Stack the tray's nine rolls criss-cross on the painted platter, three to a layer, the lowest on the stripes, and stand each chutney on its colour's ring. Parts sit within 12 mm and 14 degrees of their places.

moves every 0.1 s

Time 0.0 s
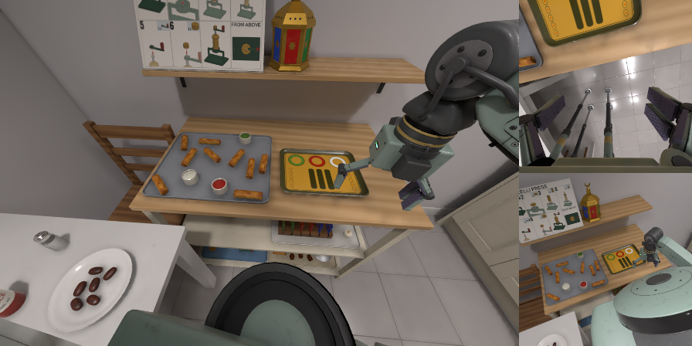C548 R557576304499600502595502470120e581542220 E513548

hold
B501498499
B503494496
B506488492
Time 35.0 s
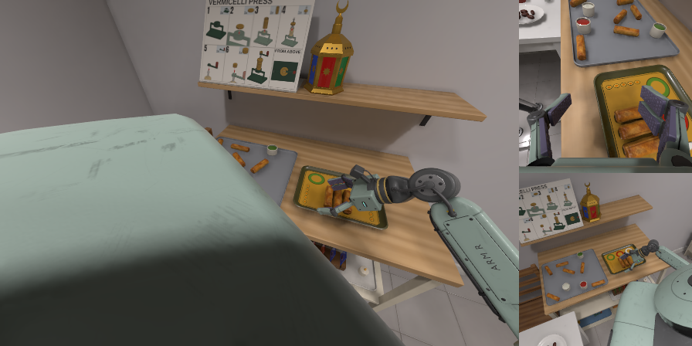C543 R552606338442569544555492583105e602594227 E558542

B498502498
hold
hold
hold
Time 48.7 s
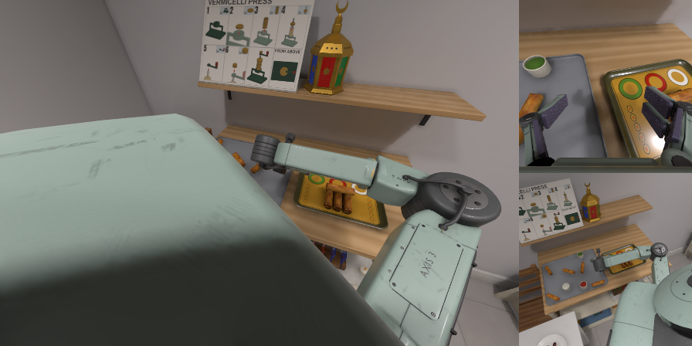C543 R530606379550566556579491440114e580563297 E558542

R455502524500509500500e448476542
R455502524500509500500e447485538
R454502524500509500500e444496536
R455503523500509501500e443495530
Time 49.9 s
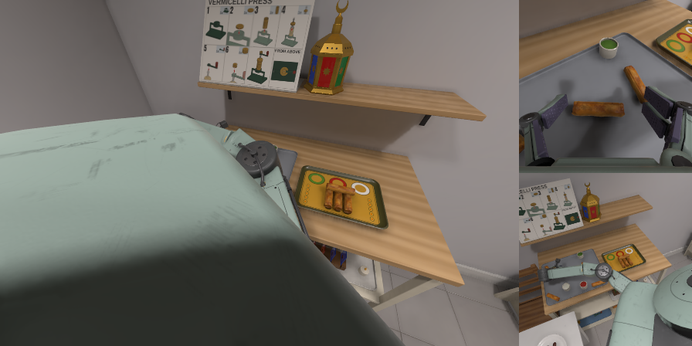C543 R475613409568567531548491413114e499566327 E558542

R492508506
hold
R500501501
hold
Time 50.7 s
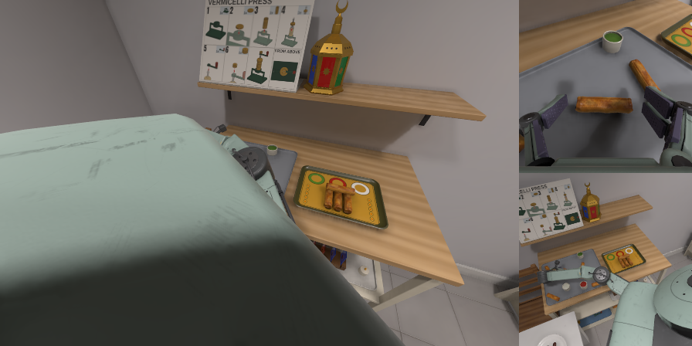C543 R474618410568566530548491413114e494570326 E558542

R501513501500500500482
R502509501
R501506500
hold
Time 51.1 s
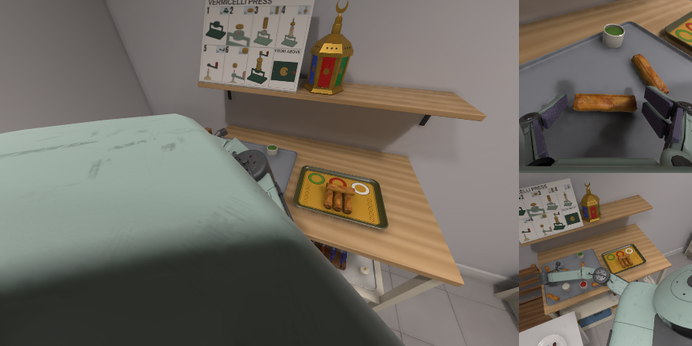C543 R474622410568566531548491413114e494572327 E558542

hold
hold
R500500500500500500484
hold
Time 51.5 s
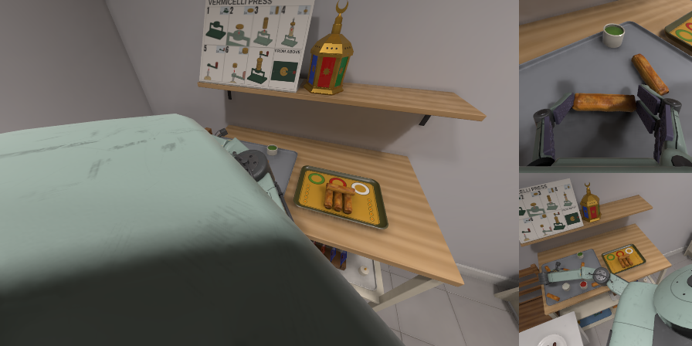C543 R474622410568566531548491413097e494572327 E558542

hold
R500500500500500500493
hold
hold
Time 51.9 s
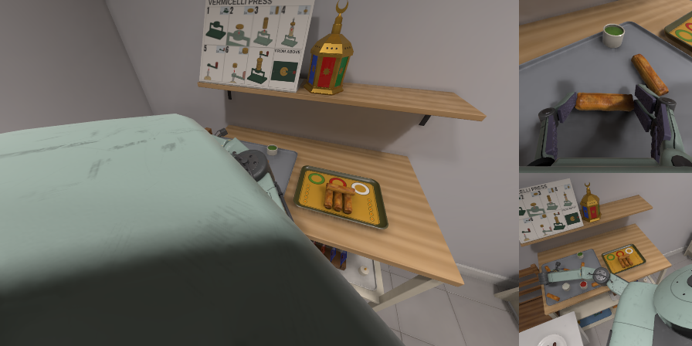C543 R474622410568566531548491413090e494572327 E558542

hold
R500500500500500500496
hold
R500500501500500500494
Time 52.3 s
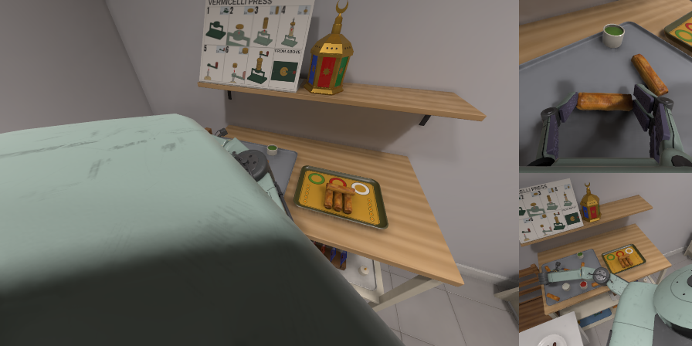C543 R474622410568566530548491413087e494572327 E558542

hold
R500501500
hold
hold
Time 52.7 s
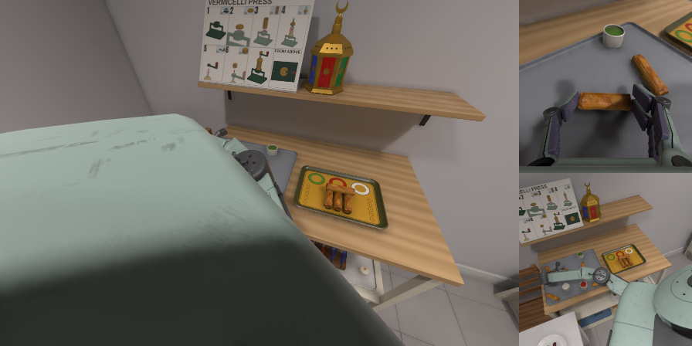C542 R474622410568566531548491413084e494572327 E558542

R500492500
R502482499500499500500
R511471494500497500500
R521467487500496500500
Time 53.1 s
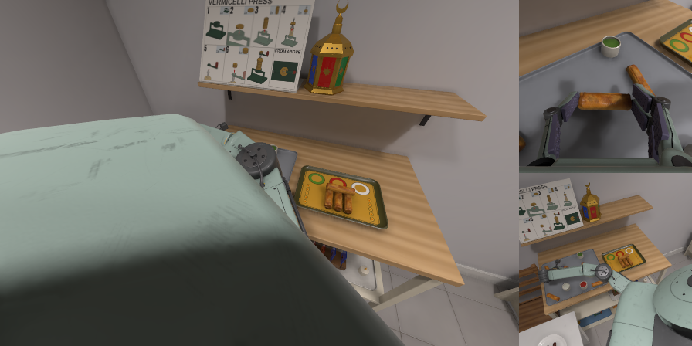C543 R477613408568566533550491414084e499567327 E558542

R533474480500494500500
R541486475499491500500
R546494472499490500500
R546497471499491501500
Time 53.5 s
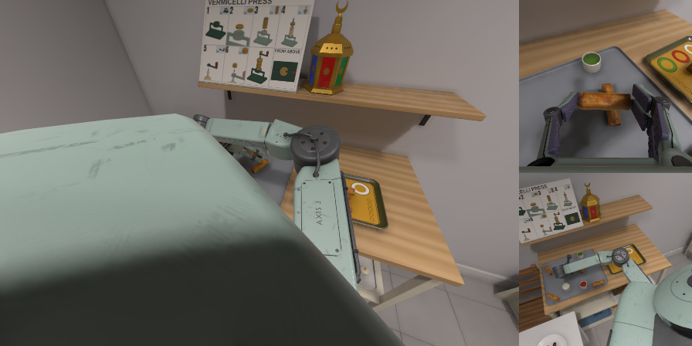C543 R494607398562566542562491422084e528555324 E558542

R546498471499491500500
R546498471499491500500
R546498471499491500500
R546498471500491500500
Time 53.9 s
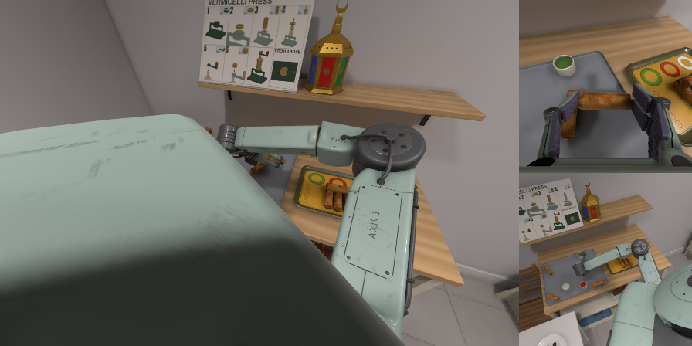C543 R515606385555566551573491432084e555548313 E558542

R545499471500491500500e556498460
R545499472499491500500e555508458
R546498473499491500500e551505451
R545498472499490500500e549511446
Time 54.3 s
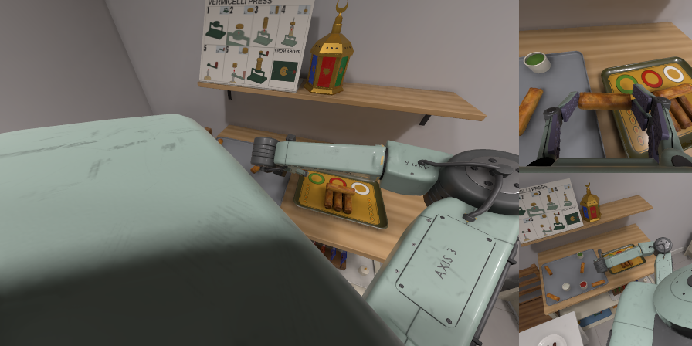C543 R534605373547566558582491443084e578548293 E558542

R544498472500490500500e546519442
R546498471500491500500e541516435
R545498472500491500500
R546499472500491500500
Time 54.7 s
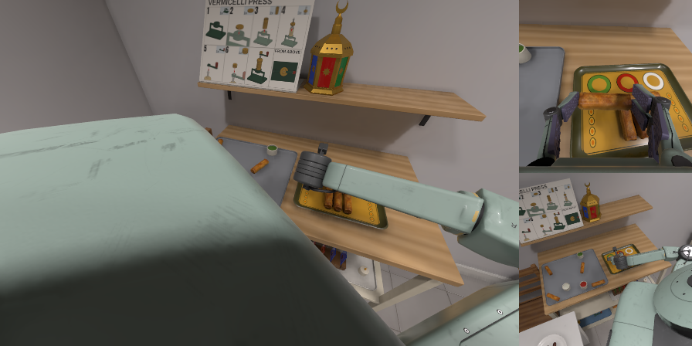C543 R554604360538566565590492456084e597555264 E558542

R544502472500491500500
R540505474500491500500
R530510481500494500500
R517513489499497500500
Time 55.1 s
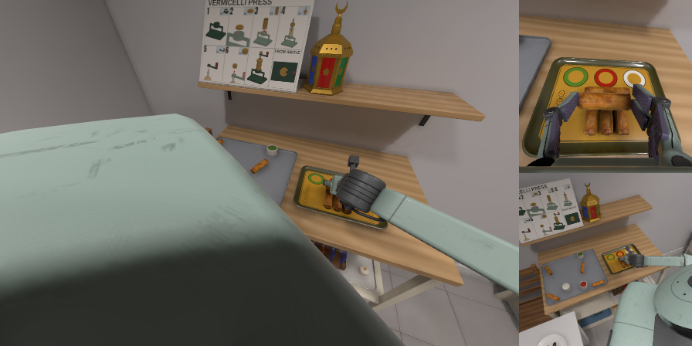C542 R569607350530566568594492466084e602561236 E558542

R508510496
hold
hold
hold
R500508500500500499500
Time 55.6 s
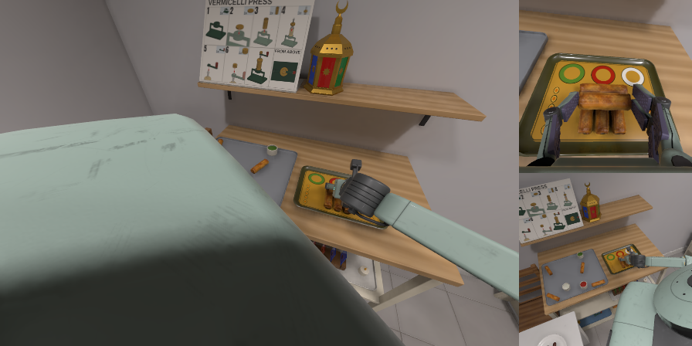C543 R570609350530567568594491467084e602563233 E558542

R500516500
R499516501501500500500
R500511501501500500521
R500506500e500501500
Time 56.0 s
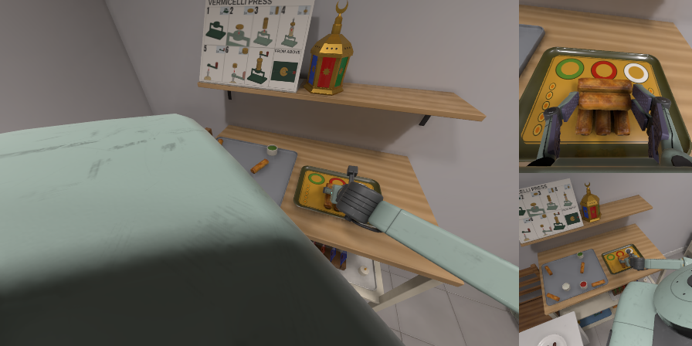C543 R570615350530566569594491467084e603567234 E558542

hold
R500500500
hold
hold
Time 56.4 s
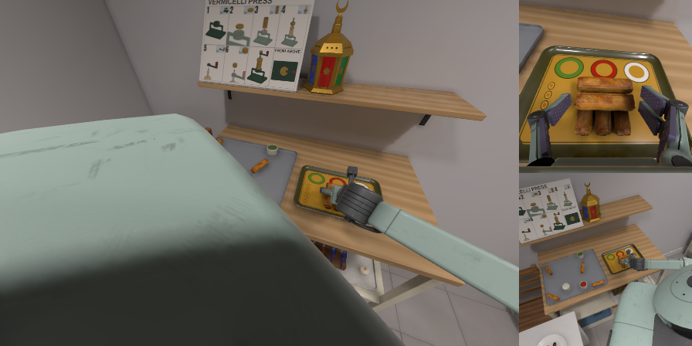C543 R570615350531566569594491467105e603566234 E558542

hold
hold
R499491499
R496482498
R483477497499500501500
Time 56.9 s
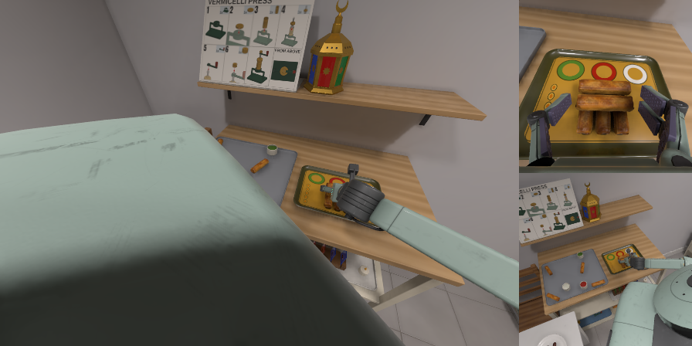C543 R569611350531566569594491467105e602564234 E558542

R468476497498501501509
R456485499497501501500e495478537
R449496500496501502500e492479548
R447503501496501502500
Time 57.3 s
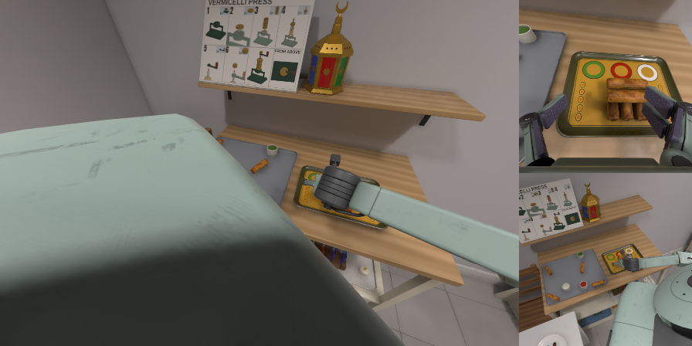C543 R552605349530569566594492466114e600556248 E558542

R447505501496501502500
R446505500496501502500
R446505500496501502500
R446505500496501502500
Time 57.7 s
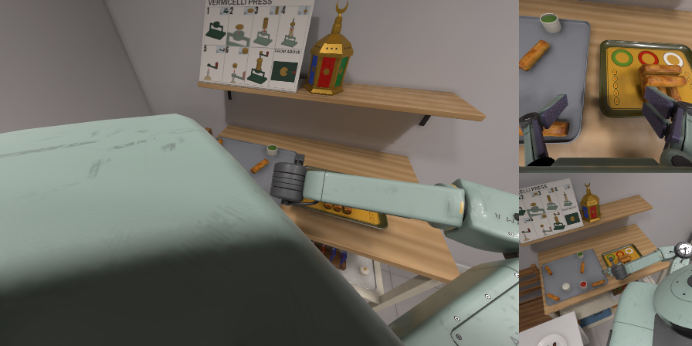C543 R528607349529574561593492465114e591551274 E558542

R448507501496502502500
R450511501497501502500
R452514500498501501500
R464514500
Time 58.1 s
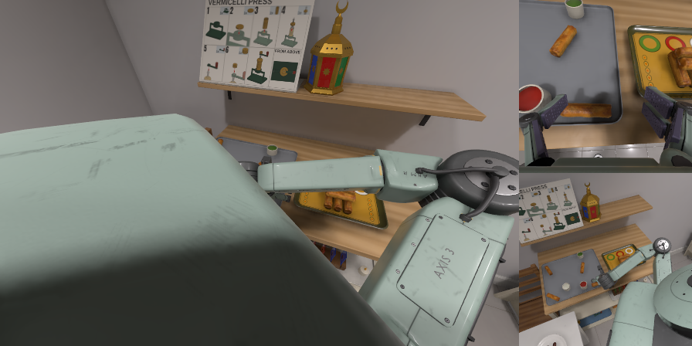C543 R506612349529577557592493463114e575550297 E558542

R476512500499500501500
R488507500
hold
hold
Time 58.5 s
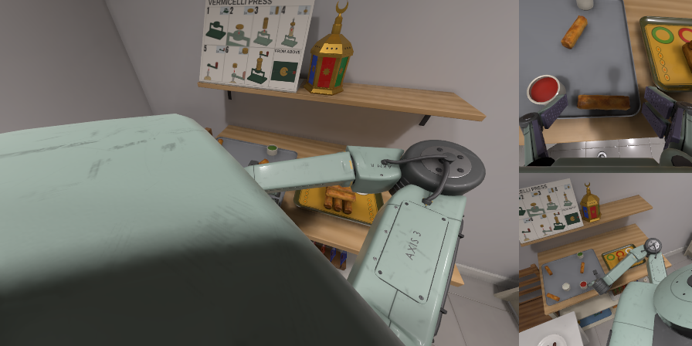C543 R499615349529578556592493462114e570551303 E558542

hold
R500506502500501500500
R500512503500502500500
R500515502
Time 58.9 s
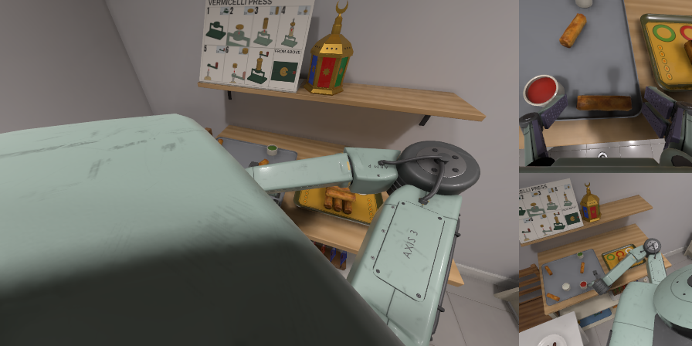C543 R499618350530578556592493461114e569552304 E558542

R500514501500500500481
R500509500
R500505500
hold
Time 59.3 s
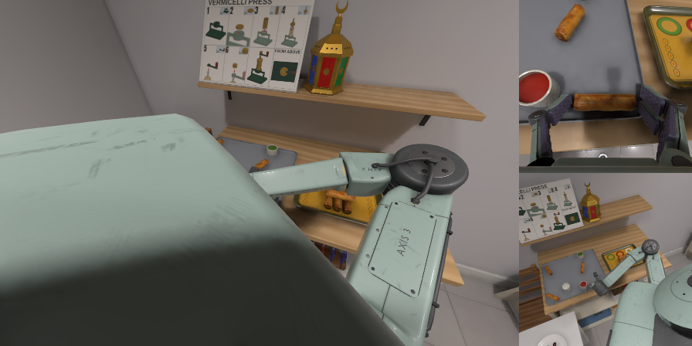C543 R499622350530578556592493461100e569554305 E558542

hold
R500500500500501500495
hold
R500500500500500500500
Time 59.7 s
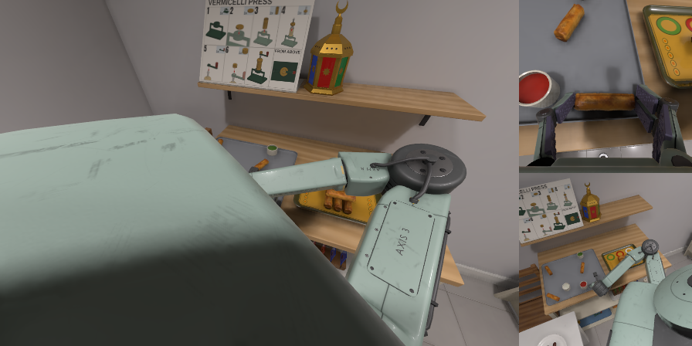C543 R499622350530578555591493460094e568554306 E558542

hold
R501500500500500500496
hold
hold
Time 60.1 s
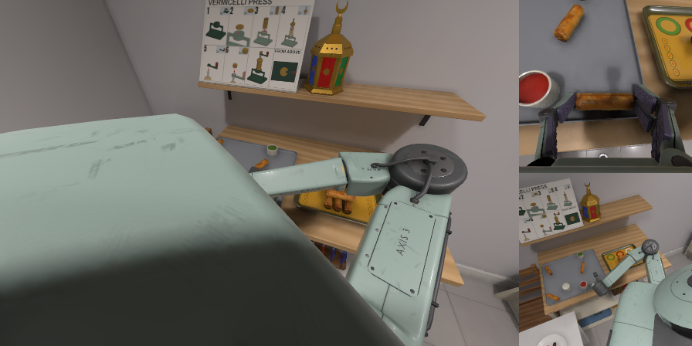C543 R500622350530578555592493460091e569554306 E558542

R500501501
R500501501500500500496
R500501500500500500496
R500501500
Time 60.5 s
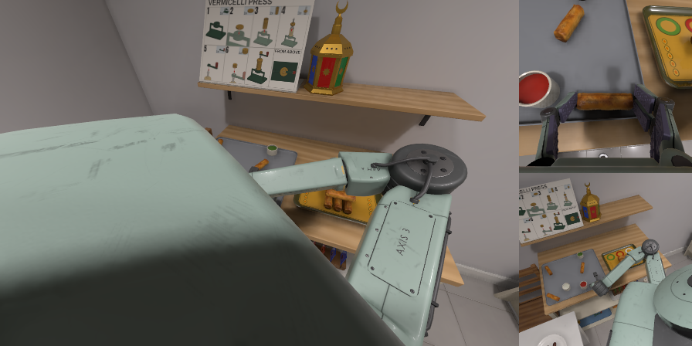C542 R499622350530577556592493460088e568554306 E558542

hold
R500501500500500500495
hold
hold
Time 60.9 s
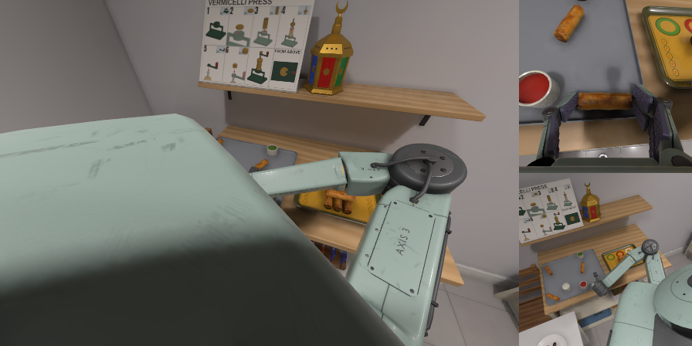C542 R499622350530577556591493460086e568554306 E558542

hold
hold
hold
R500493501
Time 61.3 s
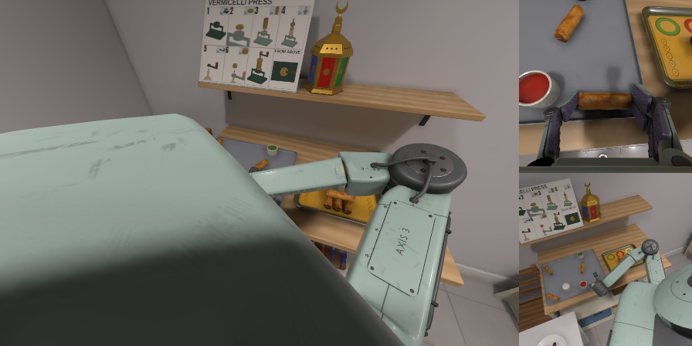C542 R499622350530577556591493460084e568554306 E558542

R502482501
R513471499500499500500
R525466497
R539474495500499500500
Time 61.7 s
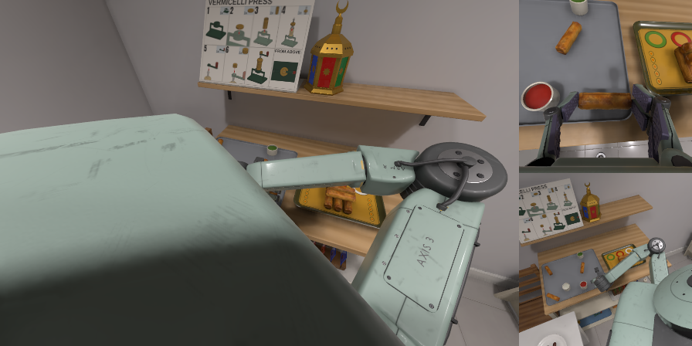C543 R505611350530577556592493461084e574549298 E558542

R549485495500499500500
R552494494500498500500
R554496494500498500500
R553497494
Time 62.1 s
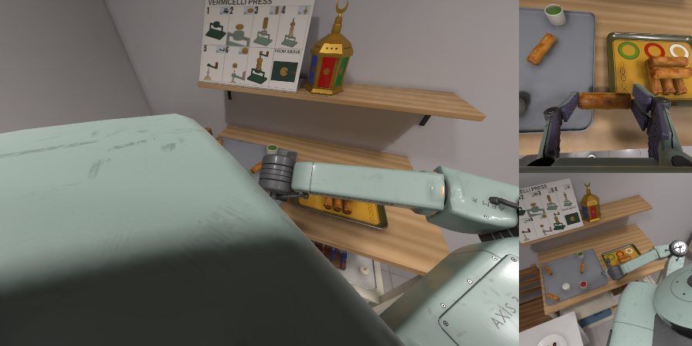C543 R527606347528578557593493464084e592551274 E558542

R553497494500499500500
R554497494
R554497494500499500500
R553500495500498500500
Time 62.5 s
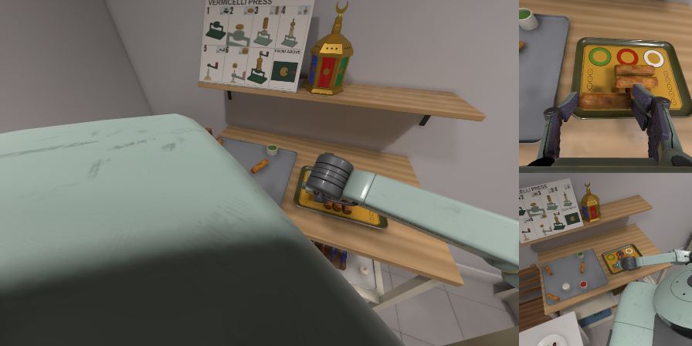C543 R551605344527578557594493465084e601558248 E558542

R548504495
R536510496500499499500
R520513497
R509509499
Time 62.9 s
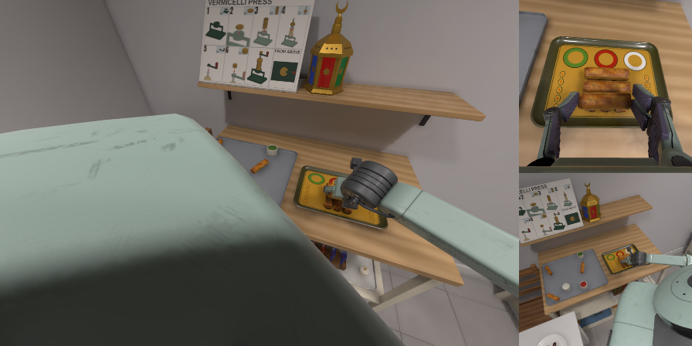C543 R567609343526578557594493468084e602564233 E558542

hold
R500500500
hold
R500501500
R500508500
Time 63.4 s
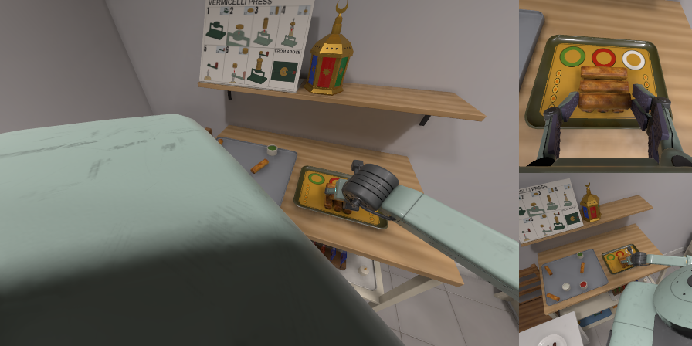C543 R568609343526578557594493467084e602565232 E558542

R499514500
R499515501
R500511501500500500521
R500506500
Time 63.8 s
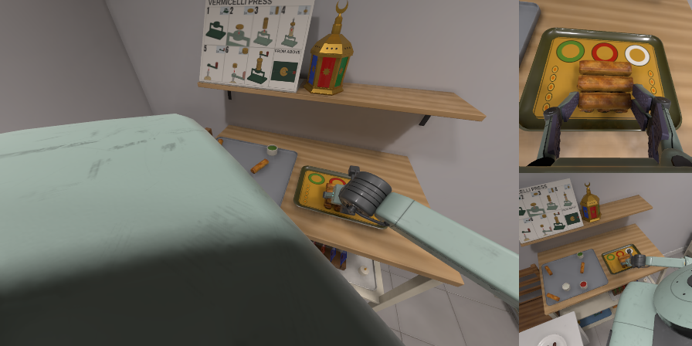C543 R568615343526578557594493467084e603568233 E558542

hold
hold
hold
hold
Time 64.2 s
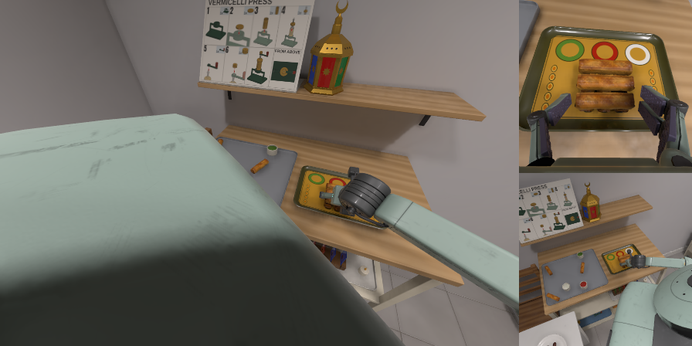C543 R568616343526578557594493467105e603568233 E558542

hold
hold
R500494499
R500487499
R499477498
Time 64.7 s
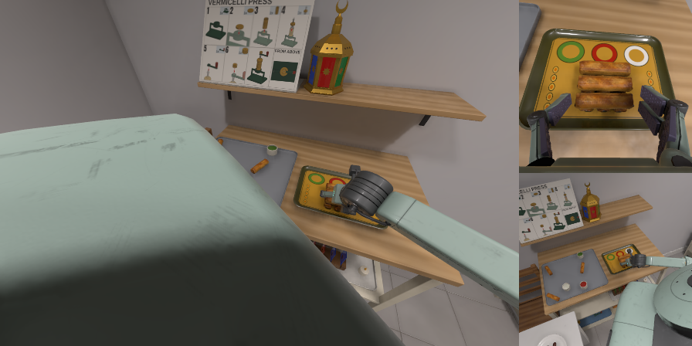C543 R568613342526578557594493467105e603567233 E558542

R499471497
R499473497
R499481498
R500490499
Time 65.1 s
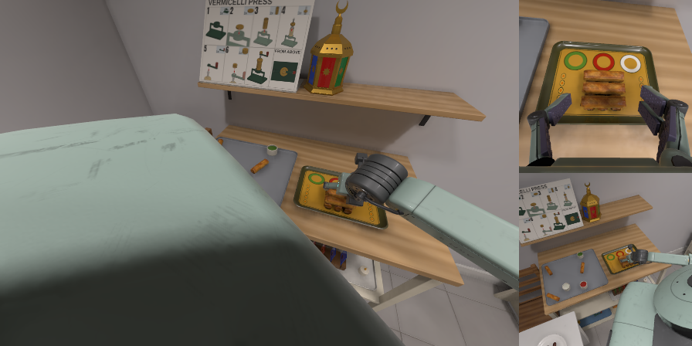C543 R567602341526578557594493467105e602561231 E558542

hold
R500500500
hold
B501500501
B506497507
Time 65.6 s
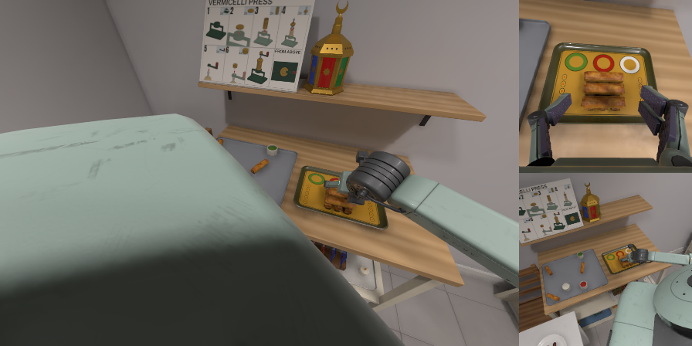C542 R567601341526578557594493467105e602561231 E558542

B517491518
B529485531
B540480542
B548477550
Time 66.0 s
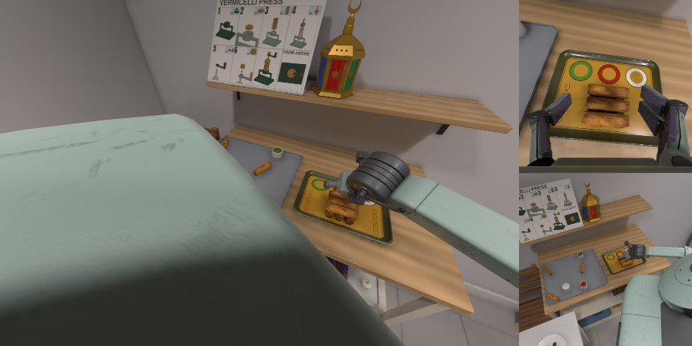C542 R567601341526578557594493467105e599561229 E558542

B554474556
B556474559
B555474558
B551476553
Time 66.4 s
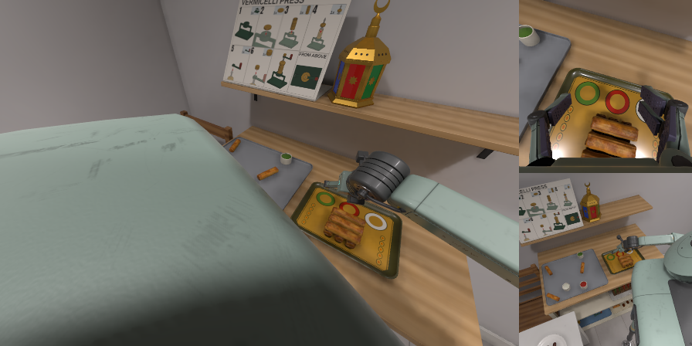C543 R567601341526578557594493467105e599561228 E558542

B545479547
B535483537
B524488526
B511494513
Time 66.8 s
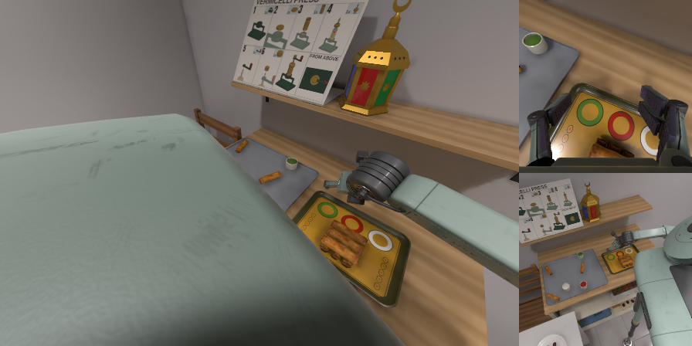C543 R567601341526578557594493467105e601561231 E558542

hold
hold
hold
hold
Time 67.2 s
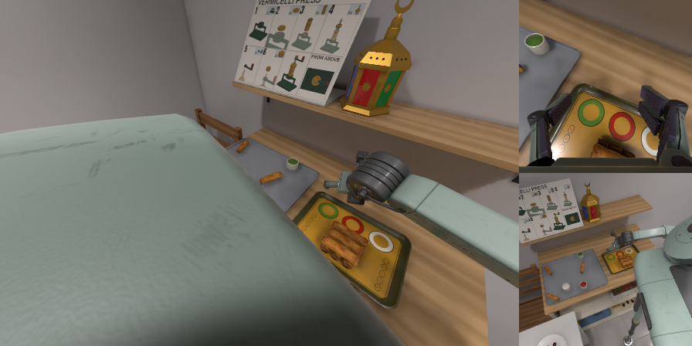C543 R567601341526578557594493467105e602561231 E558542

hold
hold
R491500506501497500509
R482501513501492500500
R471504520502487499500
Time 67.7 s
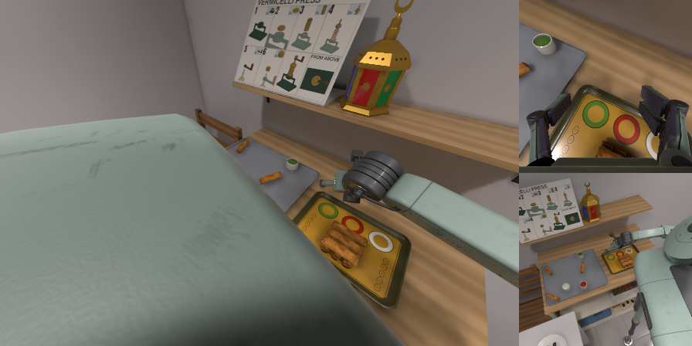C543 R563601344522577559596493473108e602561234 E558542

R462506525503484499500
R457507528503483499500
R455507530503482499500
R455507530503481500500
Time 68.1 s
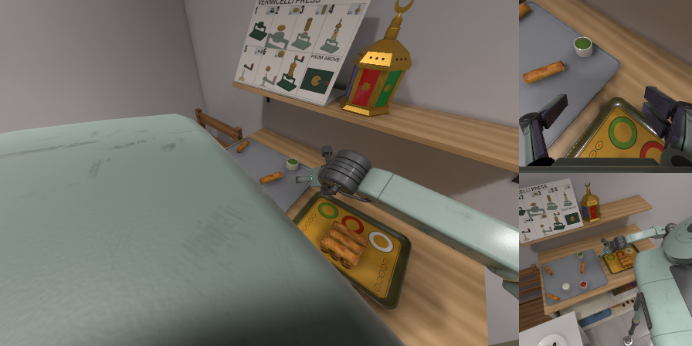C543 R545604356508574566600492498114e602564249 E558542

R456507530504481501500
R457507529504482501500
R456509529503482500500
R456512529503482500500
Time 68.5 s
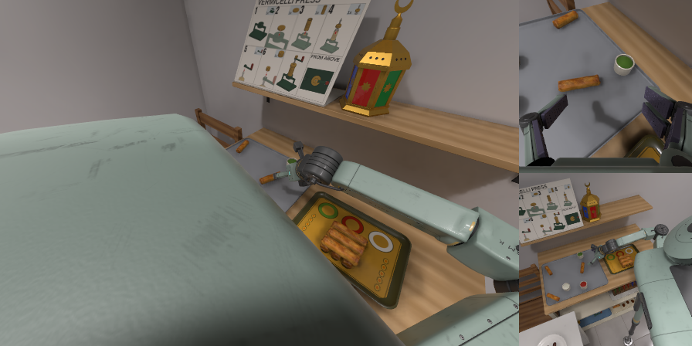C543 R526608369489571569596491525114e599569266 E558542

R459515527503483501500
R468515521502486501500
R480512514501491501500
R491507506
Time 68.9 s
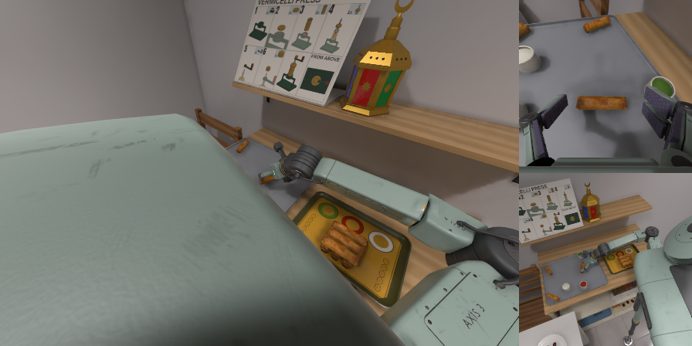C543 R512614378474570567589491544114e595575277 E558542

hold
R501500500
hold
R500501501
R500506501
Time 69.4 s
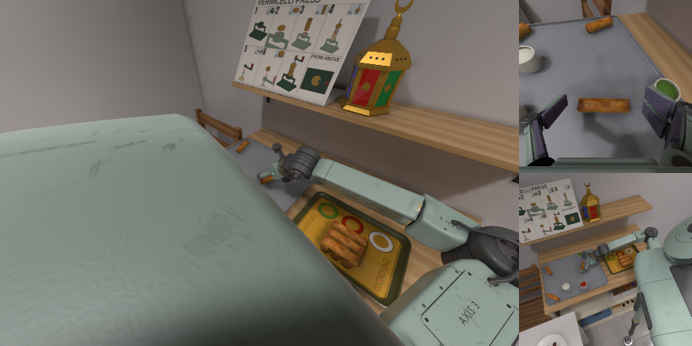C543 R511615379473569567589492544114e595576278 E558542

R500512502
R500515502
R500514502500499500481
R500510501
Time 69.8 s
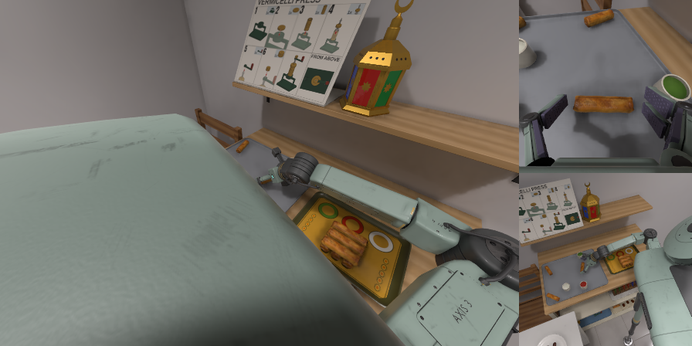C543 R511620380473569567589492545114e595579278 E558542

R500506500e500500500
hold
hold
hold
